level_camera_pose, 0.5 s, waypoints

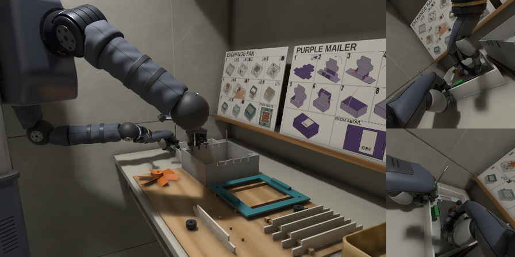R -9 350 1151, 3 99 13, 25 -14 96, 21, tips 15 29 124, 24 63 126, 7 66 126, -10 40 66, -22 39 59. L -91 366 1199, 41 86 28, -69 50 -52, 0, tips 13 -52 119, 16 -62 124, 7 -45 63, -10 -43 56, -22 -42 51. Base. Camera 1189, -1 22 98, 100 3 0
R498587538503599513525486596021t500500500i500500500m500500500r500500500l500500500 L477592550541586528431550448000t500500500i500500500m500500500r500500500l500500500 B500500500

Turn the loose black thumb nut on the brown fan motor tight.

R498588539513599503596486524002t501512496i499494497m499493497r500500495l501500497 L477594550540587528430549447000t512473481i515554458
